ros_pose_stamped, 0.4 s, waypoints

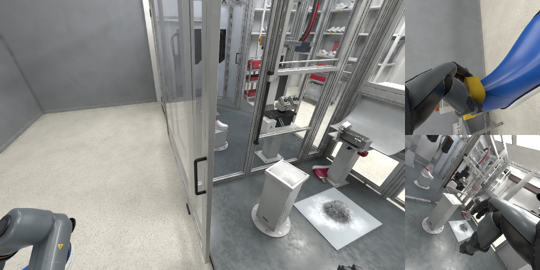R 417 -292 136, 42 -7 -91, 89 -15 42, 76, tips 17 0 123, 28 93 125, 6 93 125, -17 93 121. L 95 574 232, -70 3 -71, -6 -100 1, 52, tips 17 -11 124, 26 -78 125, 6 -79 125, -15 -79 121. Base. Head 18 32. Camera 136 30 747, 81 26 -53, 31 -95 0
right_pose: {position: {x: 0.4174, y: -0.2923, z: 0.1362}, orientation: {x: 0.746, y: 0.630, z: 0.139, w: 0.166}}
right_gripper: {position: 0.0764}
right_thumb: {thumb_x: 0.0166, thumb_y: -0.0001, thumb_z: 0.1232}
right_index: {index_x: 0.0278, index_y: 0.0926, index_z: 0.1248}
right_middle: {middle_x: 0.0056, middle_y: 0.0930, middle_z: 0.1247}
right_ring: {ring_x: -0.0168, ring_y: 0.0934, ring_z: 0.1214}
left_pose: {position: {x: 0.0950, y: 0.5741, z: 0.2316}, orientation: {x: -0.924, y: 0.028, z: 0.381, w: 0.007}}
left_gripper: {position: 0.0515}
left_thumb: {thumb_x: 0.0168, thumb_y: -0.0105, thumb_z: 0.1237}
left_index: {index_x: 0.0264, index_y: -0.0784, index_z: 0.1249}
left_middle: {middle_x: 0.0056, middle_y: -0.0787, middle_z: 0.1249}
left_ring: {ring_x: -0.0154, ring_y: -0.0789, ring_z: 0.1214}
base: {forward: 0.0000, left: 0.0000, turn_left: 0.000}
head: {pan: 0.315, tilt: 0.558}

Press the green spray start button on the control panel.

right_pose: {position: {x: 0.4171, y: -0.2937, z: 0.1358}, orientation: {x: 0.746, y: 0.630, z: 0.139, w: 0.166}}
right_gripper: {position: 0.0761}
right_thumb: {thumb_x: 0.0166, thumb_y: -0.0008, thumb_z: 0.1233}
right_index: {index_x: 0.0277, index_y: 0.0933, index_z: 0.1248}
right_middle: {middle_x: 0.0056, middle_y: 0.0928, middle_z: 0.1247}
right_ring: {ring_x: -0.0165, ring_y: 0.0929, ring_z: 0.1214}
left_pose: {position: {x: 0.0957, y: 0.5724, z: 0.2358}, orientation: {x: -0.924, y: 0.028, z: 0.380, w: 0.008}}
left_gripper: {position: 0.0365}
left_thumb: {thumb_x: 0.0184, thumb_y: -0.0525, thumb_z: 0.1126}
left_index: {index_x: 0.0254, index_y: -0.0551, index_z: 0.1199}
left_middle: {middle_x: 0.0056, middle_y: -0.0649, middle_z: 0.1218}
left_ring: {ring_x: -0.0164, ring_y: -0.0731, ring_z: 0.1209}
base: {forward: 0.0000, left: 0.0000, turn_left: -0.012}
head: {pan: 0.313, tilt: 0.558}
